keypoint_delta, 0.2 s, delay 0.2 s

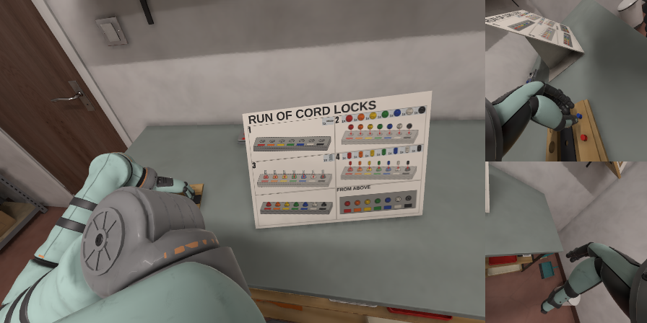R 408 240 -81, -1 100 -1, 89 1 46, 81, tips 13 -10 103, 18 89 104, 3 90 105. L -229 470 350, 1 100 0, -94 1 -34, 12, tips 13 -27 104, 20 -52 106, 5 -51 105. Base. Head 62 39. Camera 517, -9 68 73, 99 13 0

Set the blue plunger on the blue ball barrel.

R500500501501500500501500500t500500500i500500500 L500506501494499497503500500t500500500i500500500m500500500 B500500500 E500500
